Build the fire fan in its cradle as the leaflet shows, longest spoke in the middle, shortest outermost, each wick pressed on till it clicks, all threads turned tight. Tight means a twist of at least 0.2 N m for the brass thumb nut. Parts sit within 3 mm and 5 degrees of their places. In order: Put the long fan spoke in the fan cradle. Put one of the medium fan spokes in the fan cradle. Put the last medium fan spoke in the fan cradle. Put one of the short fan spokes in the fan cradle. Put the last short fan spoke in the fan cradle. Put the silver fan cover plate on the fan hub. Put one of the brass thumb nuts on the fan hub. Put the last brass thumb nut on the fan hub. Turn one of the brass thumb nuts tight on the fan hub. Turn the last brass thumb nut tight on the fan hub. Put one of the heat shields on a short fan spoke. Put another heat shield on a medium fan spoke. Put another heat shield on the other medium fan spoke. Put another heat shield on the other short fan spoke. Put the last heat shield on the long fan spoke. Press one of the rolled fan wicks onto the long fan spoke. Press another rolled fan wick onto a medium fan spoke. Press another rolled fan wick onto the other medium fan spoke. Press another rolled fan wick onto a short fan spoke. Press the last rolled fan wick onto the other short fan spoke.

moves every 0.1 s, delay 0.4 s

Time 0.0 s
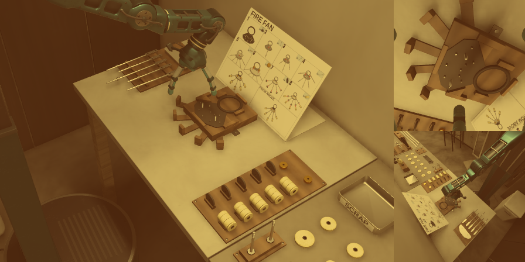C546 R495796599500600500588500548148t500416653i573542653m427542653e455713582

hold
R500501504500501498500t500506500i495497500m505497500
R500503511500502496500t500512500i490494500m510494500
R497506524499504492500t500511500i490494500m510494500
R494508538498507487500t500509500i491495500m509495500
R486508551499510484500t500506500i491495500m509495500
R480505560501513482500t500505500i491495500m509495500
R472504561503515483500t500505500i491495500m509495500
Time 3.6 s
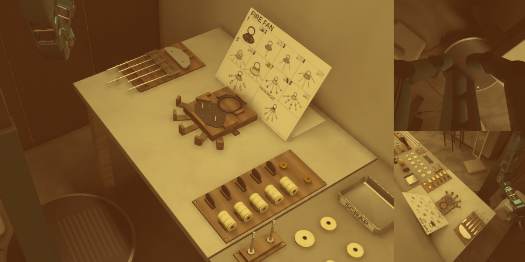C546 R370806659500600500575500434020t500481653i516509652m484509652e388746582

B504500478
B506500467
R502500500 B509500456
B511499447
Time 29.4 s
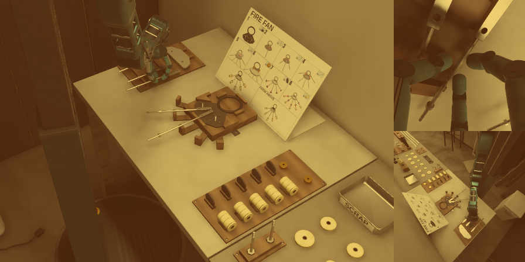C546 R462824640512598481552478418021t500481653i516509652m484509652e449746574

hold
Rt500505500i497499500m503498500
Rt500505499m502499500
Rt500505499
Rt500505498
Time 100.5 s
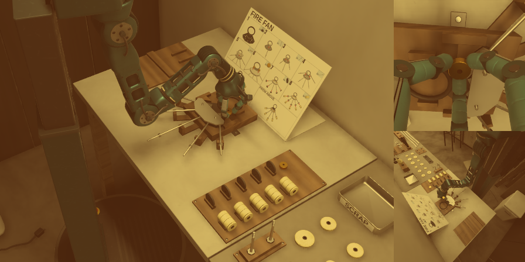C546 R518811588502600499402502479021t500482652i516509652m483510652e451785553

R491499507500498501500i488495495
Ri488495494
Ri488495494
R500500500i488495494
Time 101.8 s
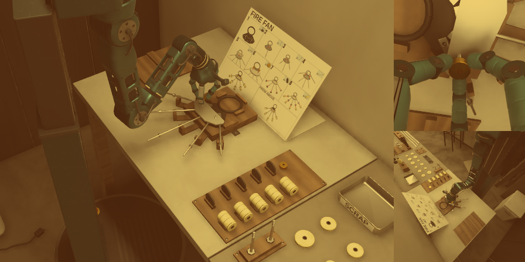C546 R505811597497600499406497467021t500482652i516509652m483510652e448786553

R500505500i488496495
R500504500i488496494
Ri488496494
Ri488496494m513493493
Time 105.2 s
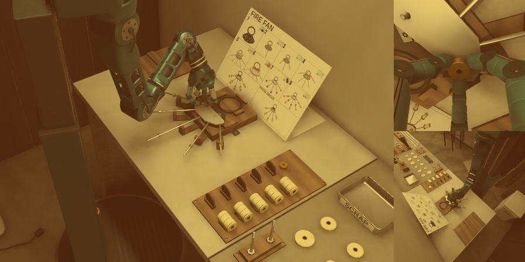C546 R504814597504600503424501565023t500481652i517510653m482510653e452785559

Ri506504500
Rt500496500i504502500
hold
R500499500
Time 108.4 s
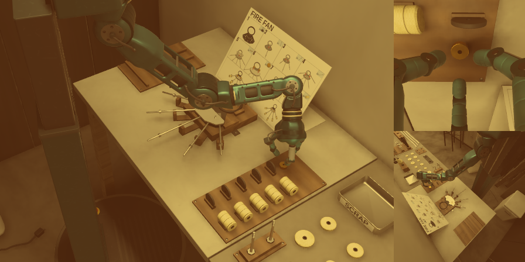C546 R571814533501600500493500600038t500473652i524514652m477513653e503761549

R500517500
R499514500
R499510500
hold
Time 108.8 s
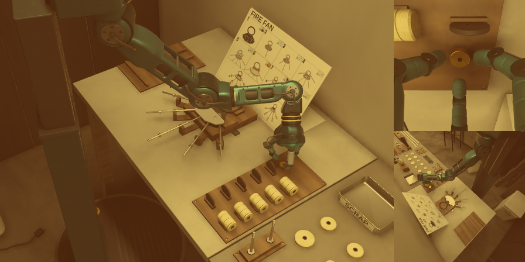C546 R571821533500600499493500600038t500473652i524514652m477513653e504761549

hold
Rm501500500
Rt500505500i496498500m504497500
hold
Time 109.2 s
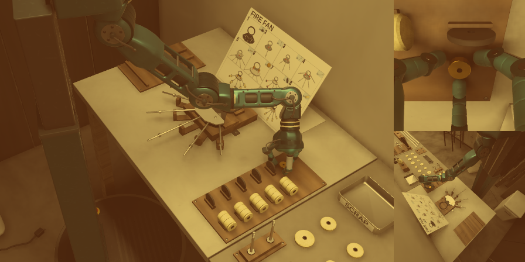C546 R570825533500600500493500600038t500473652i524514652m477513653e504761549

Ri496497500m504497500
Rt500505500i496497500m505497500
Ri496497500
Rt500504500i496497500m504497500
Rt500499500i495497500m501500500
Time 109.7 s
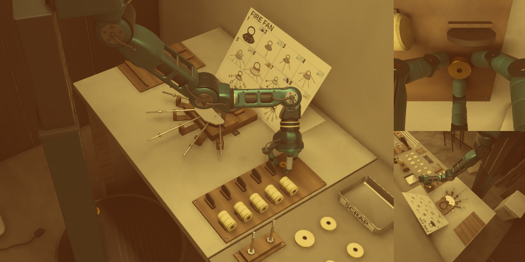C546 R570825533500600500493500600028t500478652i520512653m481511653e504761549

Rt500503499i496498498m504498498
Rt500506497i493496496m508495496
Rt500510496i490494494m512493494
hold
Ri490494495
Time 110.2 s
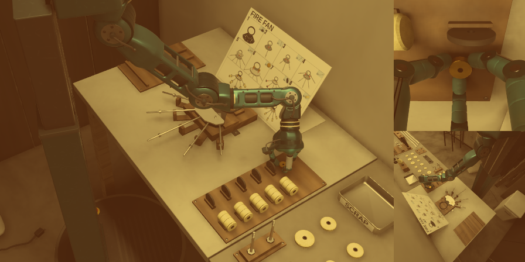C546 R570825533500600500493500600023t500480653i517510653m483510653e503761549

hold
hold
hold
R500496500e500496500
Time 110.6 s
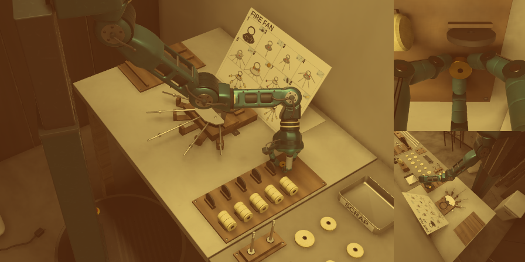C546 R570825533500600500493500600021t500482652i517510652m484509652e503761549

R500491500e500491500
R501484500e500484500
R500479500e500480500
R500473500e500478500
R500472500e499479500
R500477500e500479500
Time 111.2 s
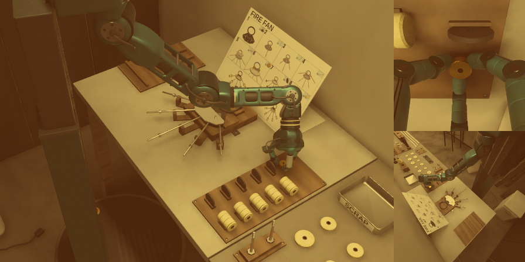C546 R570822533500600500493500600021t500482652i517510652m484509652e504758549

R500480500e500479500
R500479500e500479500
R500479500e500479500
R500479500e500479500
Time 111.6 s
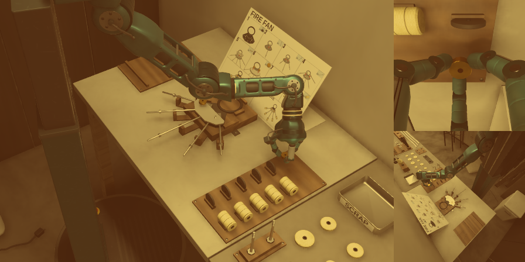C546 R570811533500600499493500600021t500482652i517510652m484509652e503749549

R500479500e500479500
R500479500e500479500
R500479500e500479500
R500480500e500479500
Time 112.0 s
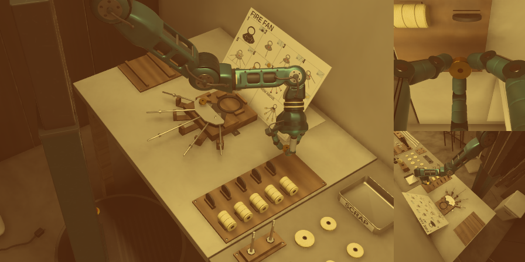C546 R570803533500600499493500600021t500482652i517510652m484509652e503740549

R500480500e500479500
R500479500e500479500
R500479500e500479500
R500479500e500479500
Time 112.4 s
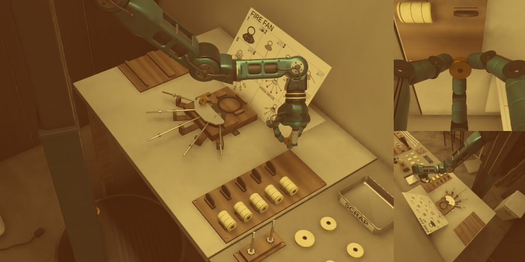C546 R570794533500600499493500600021t500482652i517510652m484509652e504732549

R500481500e500479500
R500485501e500479500
R499491501e500486500
hold
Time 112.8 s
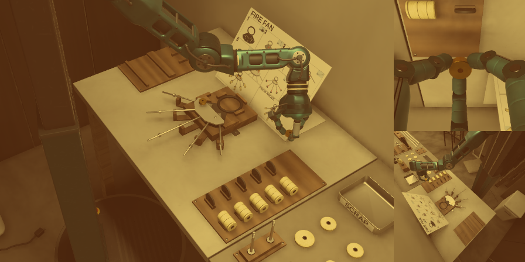C546 R570786533500600499493500600021t500482652i517510652m484509652e504723549

hold
hold
hold
hold
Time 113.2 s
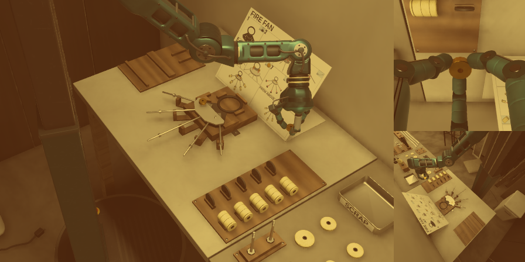C546 R570782533500600500493500600021t500482652i517510652m484509652e504717549

B492500500
B478500500
B467500500
R495496498 B466500499
B477500499
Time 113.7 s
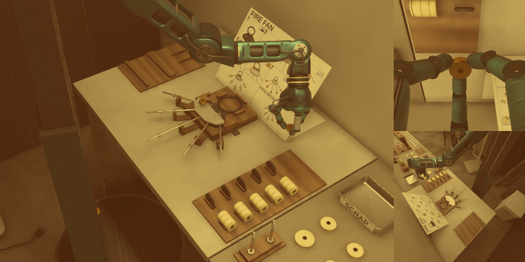C546 R570782533500600500493500600021t500482652i517510652m484509652e503717549

hold
hold
hold
hold
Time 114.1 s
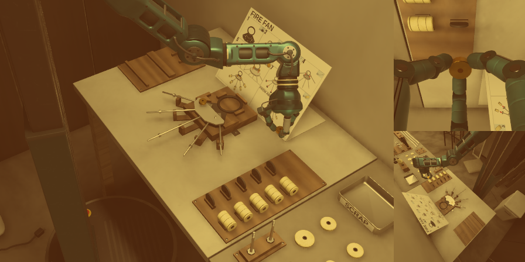C546 R556781529500600500494500600021t500482652i517510652m484509652e491717546

hold
hold
hold
hold
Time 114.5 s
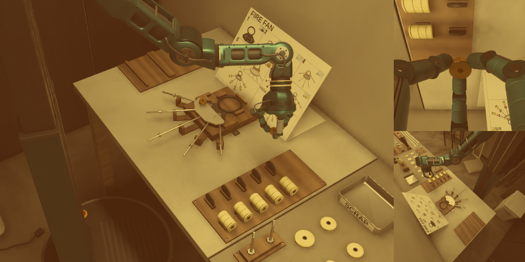C546 R559783529499600499494501600021t500482652i517510652m484509652e491717546

hold
R496505510500494500500
R484507519500486500500
R470511533500476500500
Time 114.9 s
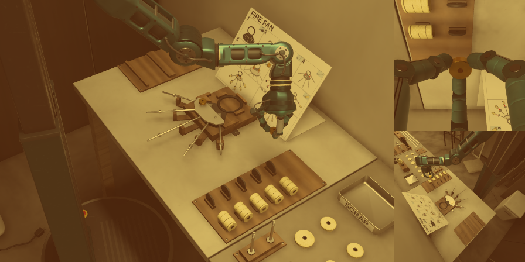C546 R557781529500600500494500600021t500482652i517510652m484509652e491717546

R463514543500468500500
R458518550500464500500
R459520552500462501500
R460520551501463501500
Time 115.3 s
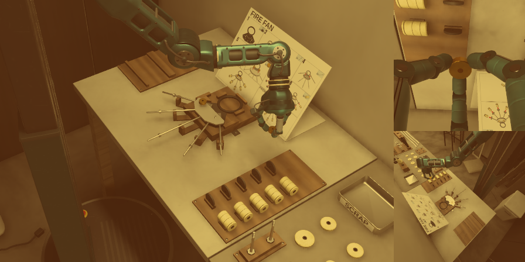C546 R552784536500600499475500597021t500482652i517510652m484509652e482725549

R461520549501464501500
R462519546501466500500
R464520543501468500500
R468521539501471500500
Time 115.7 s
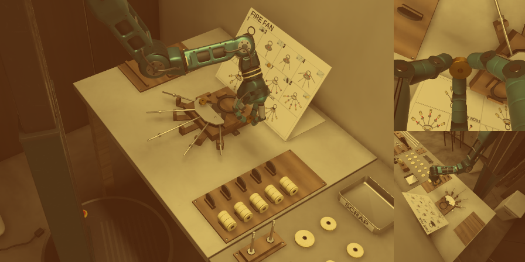C546 R537791555499600499434501576021t500482652i517510652m484509652e460737553

R474523533501476501500
R484525521501485501500
R494525508
R499516501501499500500
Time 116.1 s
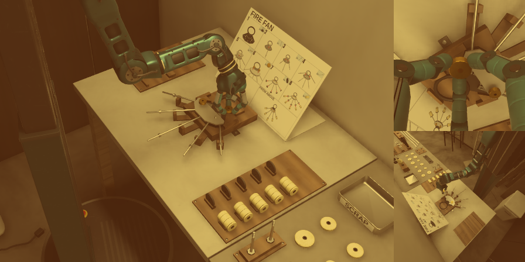C546 R522799573500600499407500537021t500482652i517510652m484509652e445741552

R500506500501500500500
hold
hold
R500500500501500500500
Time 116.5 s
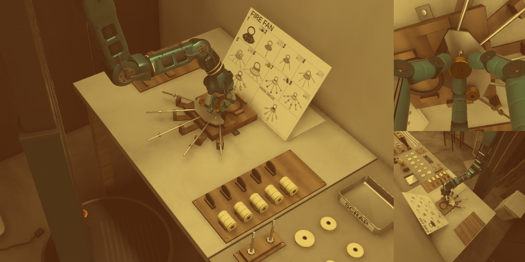C546 R516809581499600499402499519021t500482652i517510652m484509652e443741552

R499502499502500499500
R499504499503500499500
R499505499
R500505500
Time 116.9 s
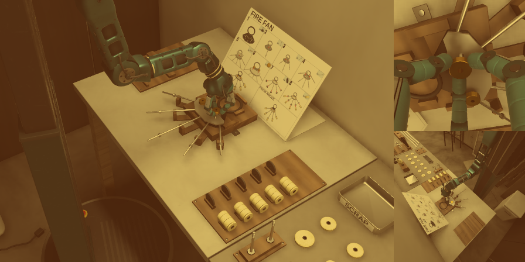C546 R516810581499600500402499519021t500482652i517510652m484509652e443741552

R500506500
R500506500i489493495m510493495
R500505500
R500505500
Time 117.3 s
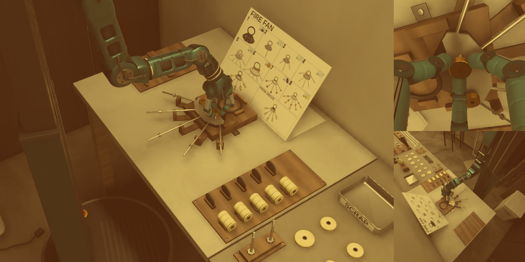C546 R516812581500600502402500519021t500482652i517510652m484509652e442741551

hold
hold
hold
R500500500499507500500t500509496i488492493m512492493
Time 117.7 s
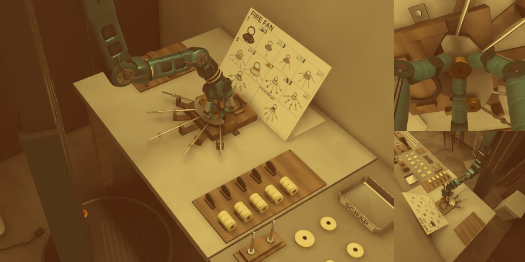C546 R516814581500600502402500519021t500482652i517510652m484509652e442741551

R500500500498515500500t500511495i485491491m515490491
R500501501498525500500i485490491m515490491
R500501500499535500500t500512494i484490491m516490491
R500501500500546501500t500513494i483490490m517489490
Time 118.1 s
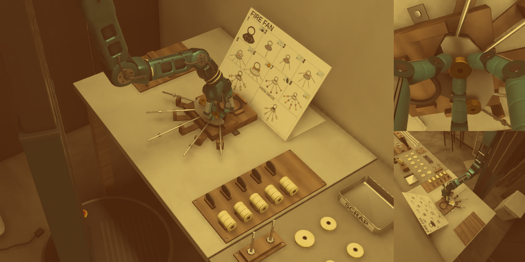C546 R516814581500600502402500522021t500482652i517510652m484509652e443741552

R500501500500554501500i482489490m517489490
R500501501500557500500t500514493i482489489m518488489
R500501501500558500500i481488489m518488489
R500501501500558501500m518489489
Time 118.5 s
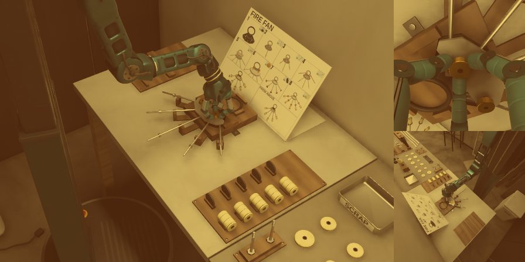C546 R516814581501600500418500557020t500482652i516509652m484509652e449740557

R500501501500559501500m518488489
R500501501501559501500t500515493i481488488m518488489
R501501501501558501500
R501501501501558501500
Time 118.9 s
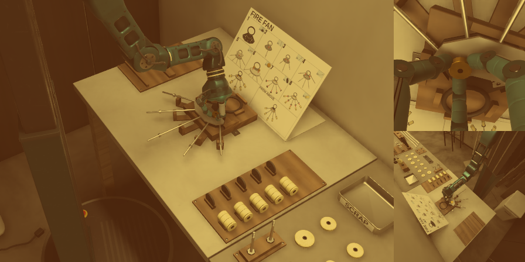C546 R516815580501600500494500600020t500482652i516509652m485509652e462734565

R501501501501559500500
R501501501501559500500
R501501501501559500500
R502501501501559500500
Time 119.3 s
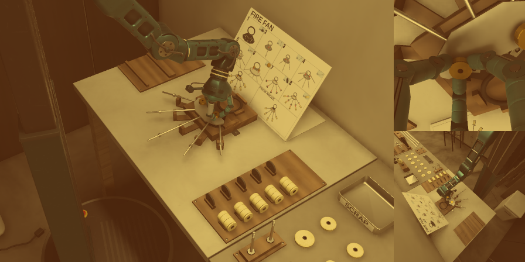C546 R516815580500600500562500579019t500482652i516509652m485509652e476726567

R502501501502559500500
R502501501502559499500
R502501501501559499500
R502501500501559499500
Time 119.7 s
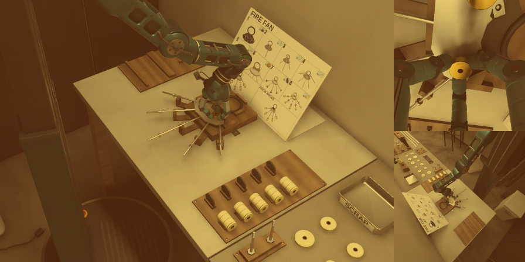C546 R515815580500600499600500507019t500482652i516509652m485509652e478726561

R502501500501559499500
R502501500501559498500
R502501500501559498500i481488488m518488489
R501501499500560498500i481488488m519488489
